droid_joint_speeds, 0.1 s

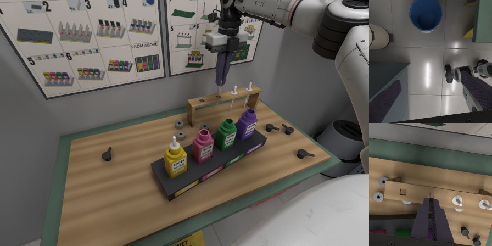R joints 112 45 -117 48 -72 93 10, 566 -471 197, 0 0 -100, -18 -98 0, 7. L joints 126 102 -122 143 -92 97 -137, 250 360 98, 0 0 -100, 0 -100 0, 128. Torso joints 391. Base. Head -32 42. Camera 141 -45 507, 63 -40 -67, -53 -85 0

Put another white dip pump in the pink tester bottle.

[0.29, -0.16, 0.08, -0.23, -0.02, 0.42, -0.06, 1.00, 0.00, 0.01, 0.00, 0.01, 0.00, 0.00, 0.00, 0.00, 0.000, 0.000, 0.000, 0.00, 0.00, 0.00]
